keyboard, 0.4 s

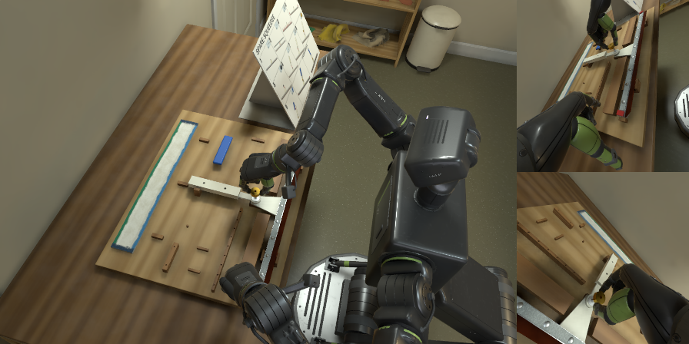R 25 865 602, 2 100 9, -98 0 18, 10, tips 15 30 124, 16 64 125, 7 45 63, -10 43 55, -22 42 51. L 9 877 333, 0 100 -1, 44 0 -90, 72, tips 15 12 123, 15 -106 124, 7 -44 74, -10 -40 66, -22 -39 59. Base. Camera 945, 3 79 61, 100 -4 0

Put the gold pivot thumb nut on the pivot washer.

R> d2 f4 w1 i1 j1 x10 L> x1
